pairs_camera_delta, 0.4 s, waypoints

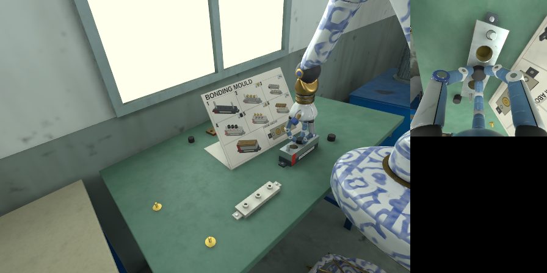R 357 6 829, 13 85 51, -37 -44 82, 24, tips 0 -20 146, 17 10 146, -18 11 146. Base. Camera 1375, -12 -85 -52

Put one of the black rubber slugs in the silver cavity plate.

position x=+0 y=+1 z=+1 grip=+1 thumb thumb_x=+0 thumb_y=-1 thumb_z=+0 index index_x=+0 index_y=+0 index_z=+0 middle middle_x=-1 middle_y=+0 middle_z=+0 | base forward=+0 left=+0 turn_left=+0.0
